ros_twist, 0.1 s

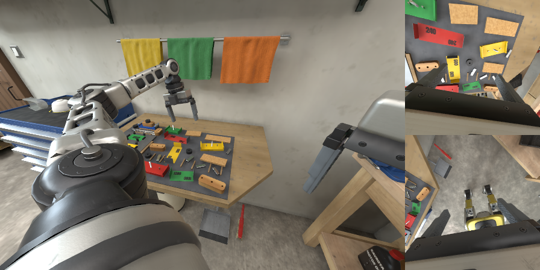R 278 29 281, 0 0 -100, 0 -100 0, 110. L 333 581 168, 13 -20 -97, 54 -80 24, 110. Base. Head 56 32. Camera 90 74 432, 47 70 -54, 83 -56 0

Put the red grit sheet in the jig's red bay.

right_twist: {linear: {x: 0.000, y: 0.000, z: 0.000}, angular: {x: 0.00, y: 0.00, z: 0.00}}
right_gripper: {position: 0.110}
left_twist: {linear: {x: 0.048, y: 0.036, z: -0.046}, angular: {x: 0.20, y: 0.17, z: 0.01}}
left_gripper: {position: 0.110}
cmd_vel: {linear: {x: 0.000, y: 0.000}, angular: {z: 0.00}}
head: {pan: 0.00, tilt: 0.00}
